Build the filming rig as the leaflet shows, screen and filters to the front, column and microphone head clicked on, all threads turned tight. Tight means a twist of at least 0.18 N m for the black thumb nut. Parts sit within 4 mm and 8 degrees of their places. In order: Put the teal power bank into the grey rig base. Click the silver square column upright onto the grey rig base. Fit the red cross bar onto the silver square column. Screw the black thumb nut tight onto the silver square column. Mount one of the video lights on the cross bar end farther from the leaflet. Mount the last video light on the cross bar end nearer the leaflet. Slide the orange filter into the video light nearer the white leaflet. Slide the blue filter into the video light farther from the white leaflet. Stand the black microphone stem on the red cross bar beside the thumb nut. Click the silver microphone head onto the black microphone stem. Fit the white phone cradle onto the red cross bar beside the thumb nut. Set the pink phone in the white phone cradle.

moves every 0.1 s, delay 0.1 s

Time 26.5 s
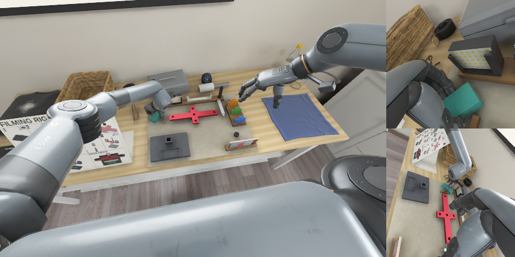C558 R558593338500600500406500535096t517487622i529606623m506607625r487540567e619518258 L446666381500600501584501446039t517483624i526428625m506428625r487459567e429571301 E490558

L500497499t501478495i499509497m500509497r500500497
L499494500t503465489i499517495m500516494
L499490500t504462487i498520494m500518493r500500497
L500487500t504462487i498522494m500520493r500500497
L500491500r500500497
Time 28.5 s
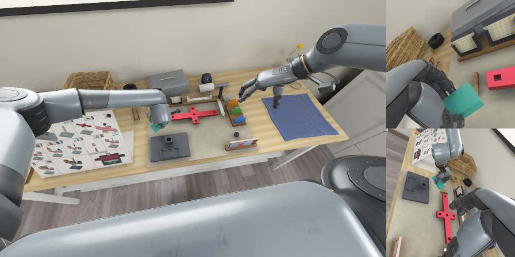C558 R558593338500600500406500535096t517487622i529606623m506607625r487540567e619518258 L457653354499600502560502420033t517480624i526430625m506430625r486458557e407557296 E490558

L519492454500518501500
L519493454499518501500
L519496455499518500500
L517505461500516500500
L514514469500512500500
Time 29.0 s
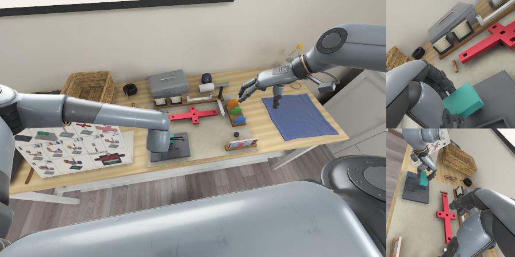C558 R558593338500600500406500535096t517487622i529606623m506607625r487540567e619518258 L467650329499600503529503404033t517480624i526430625m506430625r486458557e402552293 E490558

L508520482500507500500
L502521495
L500514499499500500500
hold
hold
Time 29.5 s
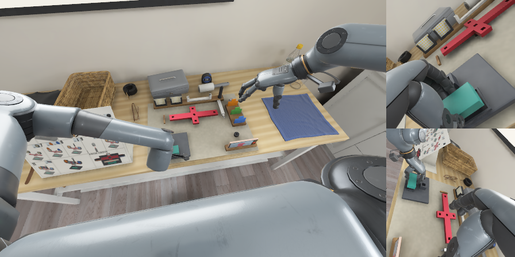C558 R558593338500600500406500535096t517487622i529606623m506607625r487540567e619518258 L471659320499600503517503402033t517480624i526430625m506430625r486458557e405558294 E490558

L500499500
L500500500
L500502500500501499500
L500505500499502499500
L500504501499501499500
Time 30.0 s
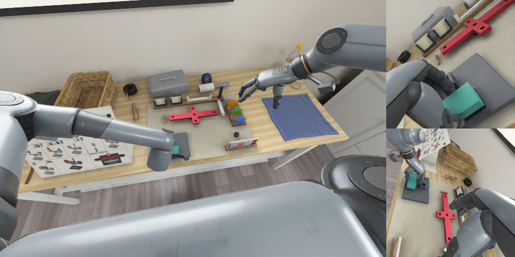C558 R558593338500600500406500535096t517487622i529606623m506607625r487540567e619518258 L471659320499600503517503401033t517480624i526430625m506430625r486458557e404558294 E490558

L500503500
hold
L500501500
L500501500
L500501500
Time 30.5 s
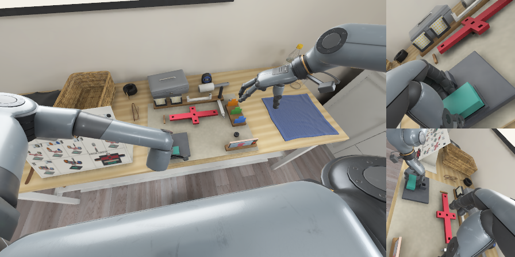C558 R558593338500600500406500535096t517487622i529606623m506607625r487540567e619518258 L471661320500600502516502401033t517480624i526430625m506430625r486458557e404559294 E490558

L500502500
L500503500
L500503500
hold
hold
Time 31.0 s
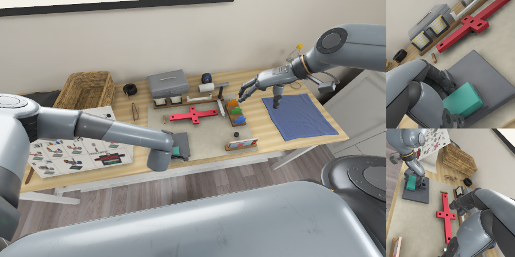C558 R558593338500600500406500535096t517487622i529606623m506607625r487540567e619518258 L471663320500600502516502401033t517480624i526430625m506430625r486458557e405560294 E490558

hold
Lt503480495i499511497m500510496
Lt500501500i500501500m500501500
Li500499500m500499500
Lt500501500i500498500m500498500
Lt500500499i500497500m500497500
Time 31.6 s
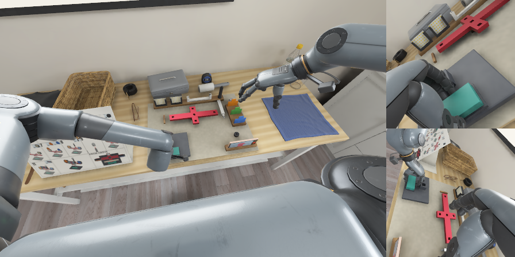C558 R558593338500600500406500535096t517487622i529606623m506607625r487540567e619518258 L471663320500600502516502401038t517483624i526429625m506429625r486458557e405560294 E490558

Lt500501500i500497500m500497500
Lt500503500i500495500m500493500r500501504
Lt500501500m500493500r500501505
L500500500m500493500r500501505
Lt500498500i500500499m500493500r500501505
Lr500501505
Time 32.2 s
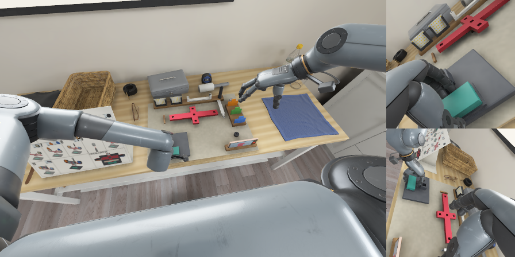C558 R558593338500600500406500535096t517487622i529606623m506607625r487540567e619518258 L471663320500600502516502401044t517485623i526423625m506424624r487459561e405560294 E490558

Lm500495500
hold
L500499501
hold
Li500501501m500497501
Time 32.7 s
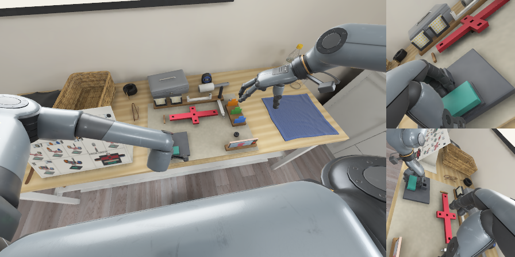C558 R558593338500600500406500535096t517487622i529606623m506607625r487540567e619518258 L471663320500600502516502401045t517483624i526423624m506421624r487460566e405560294 E490558

L500496500m500498501
L500488500
L501482501m500502500
L501480504m500504500
L505485515500500501500i500500499
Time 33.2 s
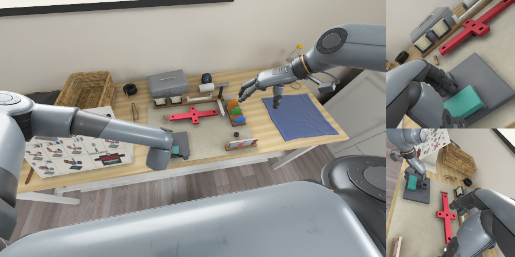C558 R558593338500600500406500535096t517487622i529606623m506607625r487540567e619518258 L471658321500600502516502401045t517483624i526424625m506419625r487460566e404557294 E490558

L511493531500499501500m500503500
R500500500 L515499543499499501500
L517500549499499502500
L518501550
L517501550500499501500
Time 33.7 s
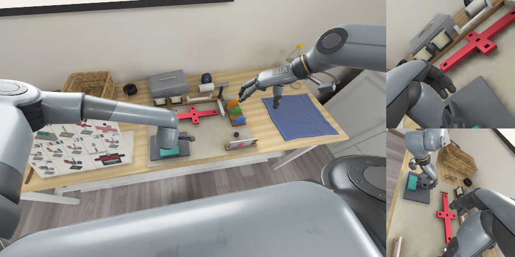C558 R558593338500600500406500535096t517487622i529606623m506607625r487540567e619518257 L477654338498600501517502401043t517483624i526424624m506423625r487460566e411555298 E490558

L517500550500499501500
L517501549500500501500
L517501549500500501500
L516502547500499501500
L513504538500499501500
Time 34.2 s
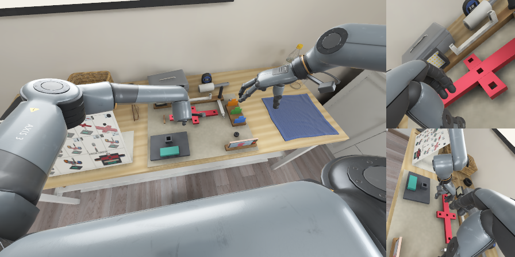C558 R558593338500600500406500535096t517487622i529606623m506607625r487540567e619518257 L487655366495600500518501402043t517483624i526424624m506424625r487460566e428559304 E490558

L508509525
L504510513
L501506504501500500500
L499501500
hold
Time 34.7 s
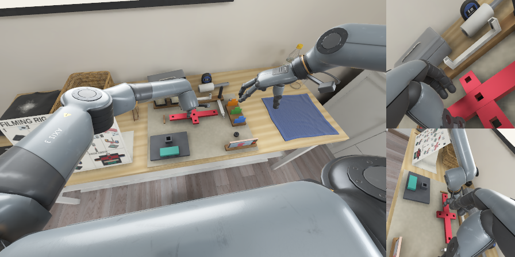C558 R558593338500600500406500535096t517487622i529606623m506607625r487540567e619518257 L491658378494600499519500402043t517483624i526424624m506424625r487460566e440565304 E490558

hold
L500500500
Lt500503500i500497500m500497500
Lt500507500i501492500m500493500
hold
hold
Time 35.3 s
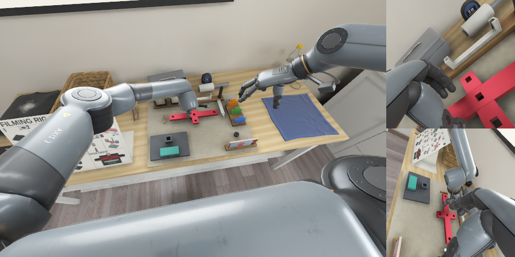C558 R558593338500600500406500535096t517487622i529606623m506607625r487540567e619518258 L491658378494600500519501402048t517486624i526421624m506421625r487460566e439565304 E490558

Li500499500
hold
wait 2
L500506500t500494500i499506500m500505500
L500512500
L500513500m500505500
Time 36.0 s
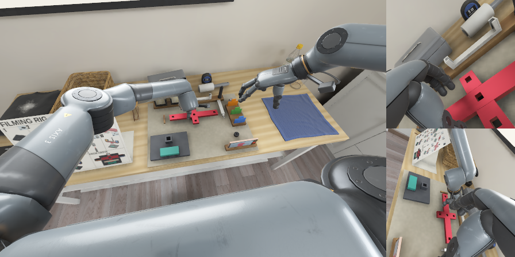C558 R558593338500600500406500535096t517487622i529606623m506607625r487540567e619518258 L491659378494600500519501402055t517489624i527418624m506417625r487460566e440566304 E490558

L500511500t500496500i500505500m500506500
L501509500t500496500i500504500m500506500
L500507500i500504500m500506500
Lt500496500i500504500m500506500
L500501500t500496500i500504500m500506500
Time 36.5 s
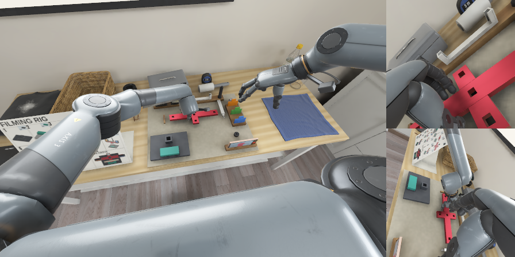C558 R558593338500600500406500535096t517487622i529606623m506607625r487540567e619518257 L491664378494600499519501402040t517482624i526425624m506426625r487460566e443569303 E490558

Lt500496500i500504500m500503500
Lt500501500i500504500m500500499
Li500504500
Lt500491498i500503499m500506498
L500497500t502472493i499510498m500514496r500500498
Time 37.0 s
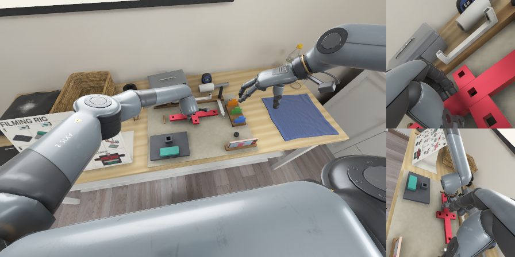C558 R558593338500600500406500535096t517487622i529606623m506607625r487540567e619518258 L491665379494600500519501402034t517481624i526430625m506430624r487460566e443570303 E490558

L500494500t504458484i499518494m500520492r500500497
L499489500t505455481i498521493m500522490
L499487500i498523492m500524489r500500497
L500490500t506457481r500500497
hold
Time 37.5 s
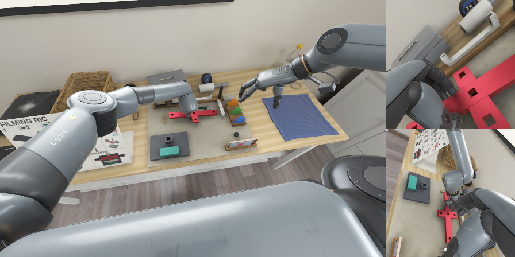C558 R558593338500600500406500535096t517487622i529606623m506607625r487540567e619518257 L491661378494600500519501402029t516477623i526431624m506431624r487460563e441567304 E490558

L500498500i498522492r500500497
hold
hold
Lr500499498
L500497499501500499500
L500494499501500496500
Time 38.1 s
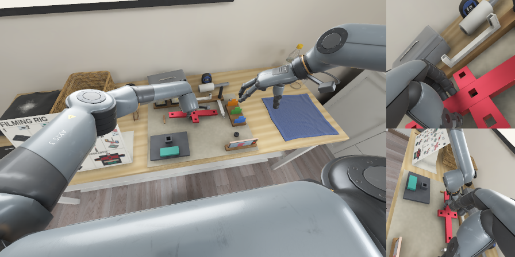C558 R558593338500600500406500535096t517487622i529606623m506607625r487540567e619518257 L491661378494600500519501402029t516477623i526431624m506431624r487459559e441567304 E490558

L499492500501500493500r500499499
L498490500502500492500
L498490499502500492500e482498499
L499490499501500493500e484499498
L500493499501500495500
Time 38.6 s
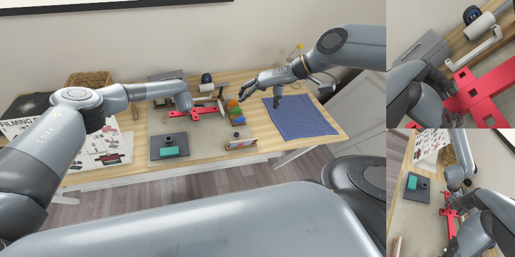C558 R558593338500600500406500535096t517487622i529606623m506607625r487540567e619518257 L491657378504600502519502402029t516477623i526431624m506431624r487458557e434565304 E490558

hold
L500498500500500499500
hold
hold
R497509507501497499500t500505502i499495501m500494500 L489493502t507456480r500499499
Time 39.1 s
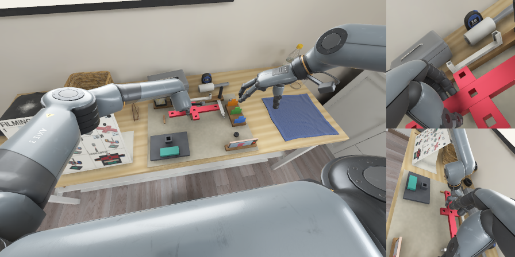C558 R558593338500600500406500535096t517487622i529606623m506607625r487540567e619518257 L491655378509600503519501402029t516477623i526431624m506431624r487458557e431564303 E490558

R495520516502495498500t500511502i499489501m500489500 L478487505
R493529523502493497500t500511502i499489501m500488500 L467481508500501499500
R491534527503491497500t500510500i499488500m500488500 L459477509
R489536528503490497500t500510500i499488500m500488500 L455474510500501500500
R490537528504490497500t500510500i499489500m500488500 L454472510500502499500
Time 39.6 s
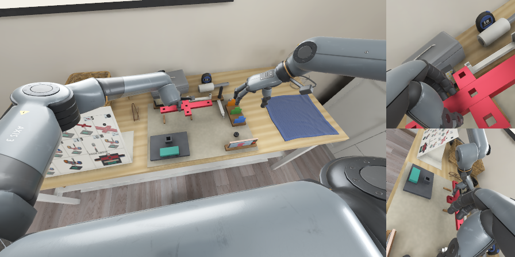C558 R555605348503600503403503524079t517499624i528593625m506594625r487540567e619526271 L478648381509600503518501402029t516477623i526431624m506431624r486457556e420559301 E490558

R492537528504491497500t500512500i499489500m500488500 L455472510
R492537529504491497500t500511500i499494500m500489500 L456473510
R491537529505491497500t500510500i500495500m500495500 L457474509499501500500
R491538529505490497500t500501500 L459477509
R491538529504490497500t501515498i499489499m500492498r500500498 L469488507500501499500
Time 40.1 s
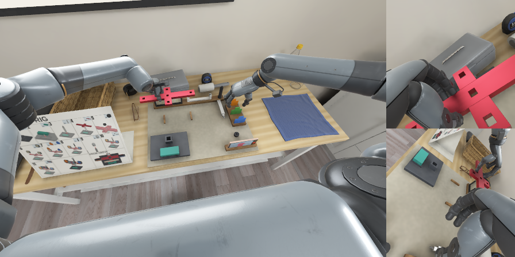C558 R550626364508599510400507507047t517515624i526579625m506577625r487540567e614544291 L453633387509600502516501401029t516477623i526431624m506431624r486457556e404551295 E490558

R491537528504491498500t500502500i500498500m500498500r500500501 L480498504
R492537528505491498500t500512498i500494499m500493499r500500499 L491502501
R492537529505490498500t499495500i500504500m500503501r500500501
R492535527505491498500
R492532524504492498500
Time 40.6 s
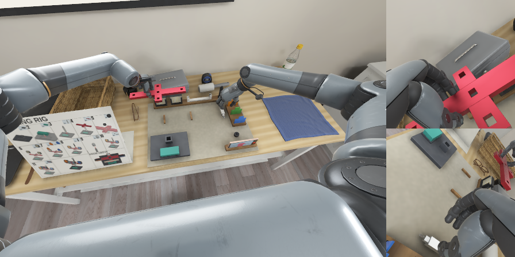C558 R546647381510598518401512488032t517524623i526572624m506572624r487540566e600562305 L443631389510599502515501401029t516477623i526431624m506431624r486457556e401550292 E490558

R495527517503494499500
R497520509503497499500e483510508
R499511503 L500498499
hold
R501499499
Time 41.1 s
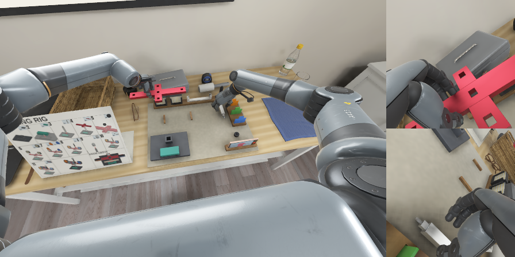C558 R543660389510597524403515480042t516518623i526576624m506576625r487540567e588570311 L444631389510599502515501401029t516477623i526431624m506431624r486457556e401550292 E490558

hold
hold
hold
R501506501500502500500t500505500i500496500m500495500
R502511503500504500500 Lt508456481
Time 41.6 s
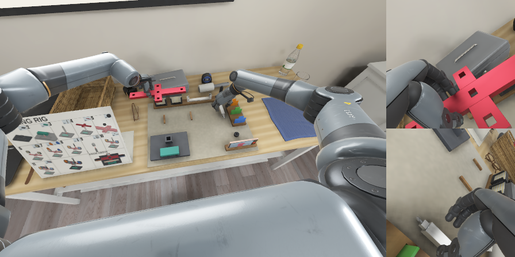C558 R543660389510597524403515481042t516518623i526576624m506576625r487540567e588570311 L443631389510599502515501401029t516477623i526431624m506431624r486457556e401550292 E490558

R501513503500503500500t500505500i500496500m500495500
R501512502500502500500t500504500i500496500m500495500
R501510500i500496500m500495500
R501506500t500503500i500496500m500495500
Rt500503500i500496500m500495500
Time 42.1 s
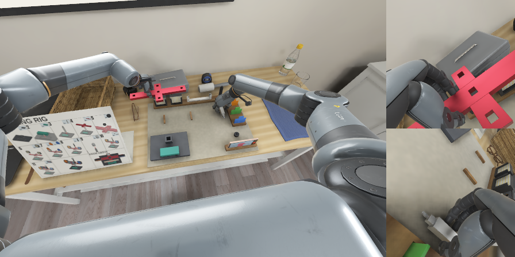C558 R544667390511597523402515485028t517524623i526569624m506567625r487540567e585574312 L443631389510599502515501401029t519478624i526431624m506433624r486457556e401550292 E490558

R500501499t500503500i500496500m500495500 Lt504456480m500522490
Rt500503500i500496500m500495500
R501501500t500503500i500496500m500495500
Rt500499500i500496500m500495500
Ri500495500m500500499
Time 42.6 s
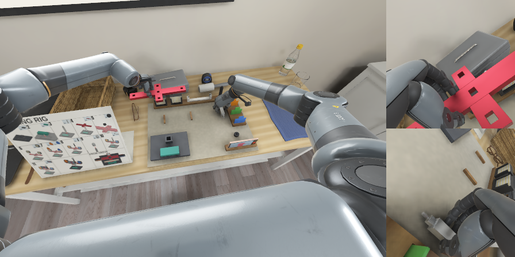C558 R544667390511597523402515485020t517527623i525565625m506561625r487540567e584575312 L443631389510599502515501401029t519477624i526431624m506433624r486457556e401550292 E490558

R501498500i500495500
R502494500i500495500
R501490500t500502500i500499500m500499500
R499487500t502519495i499493497m500491497r500500499
R499491499t504534487i499484493m500483493r500500497
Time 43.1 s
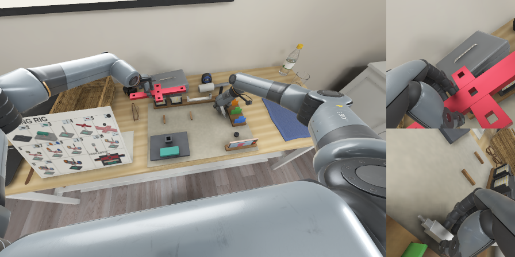C558 R544665390511597523402515485019t517526623i525560625m506561624r487540567e586574311 L443631389510599502515501401029t519477624i526431624m506433624r486457556e400550292 E490558

R500497499t506542479i498479490m500479489
Rt499490504i500505502m500504503r500500501 Lt503456480
Rt499490506i500502503m500503505
Rt499492505i500501502
Rt499499502i500497501m500499502
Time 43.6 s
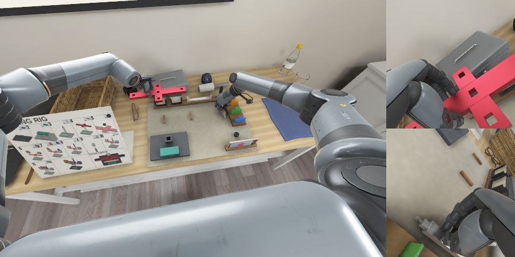C558 R544663390511597523402515485001t517537623i524557625m506553624r487540566e587572311 L443631389510599502515501401029t517477624i525431624m506432624r486457556e400550292 E490558

Rt500498500i500503500m500507500
R499497500t500491500i501510500m500513500
R499496500t500485500i501516500m500518500
R500497501499500501500t500482500i502518500m500518500
R499499501499500502500t500482500i502517500m500517500
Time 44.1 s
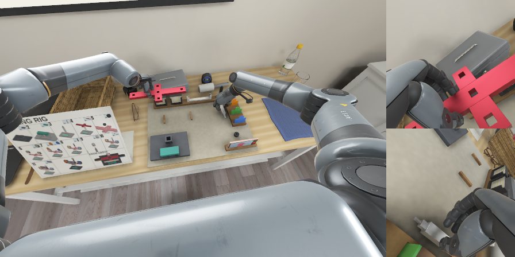C558 R544662390511597523402515485023t517527623i525567625m506567625r487540566e587572311 L443631389510599502515501401029t517477624i525431624m506432624r486457556e401550292 E490558

R498500502499499503500t500488500
R498501502498499504500
R498500503498500504500
R498500502499499503500m500501500
R498500502499499503500
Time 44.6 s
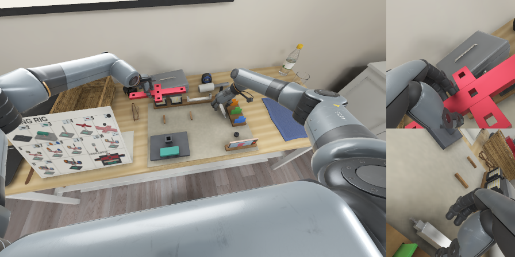C558 R543662391505598520402508483051t517513623i527581625m506581625r487540566e583574312 L443631389510599502515501401029t517477624i525431624m506432624r486457556e401550292 E490558

R498500503498499503500
R498500502498499503500
R498500502499500503500
R500500502500500502500
R499500501499499502500
